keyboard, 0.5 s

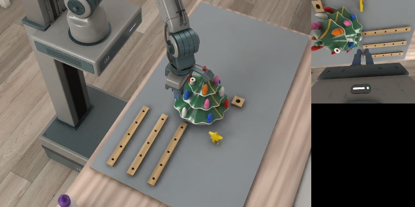R 76 973 737, 0 100 -1, -47 0 -88, 12. Base. Camera 1155, 0 81 58, 100 0 0

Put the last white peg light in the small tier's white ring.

> d41 r42 w56 q5 x4
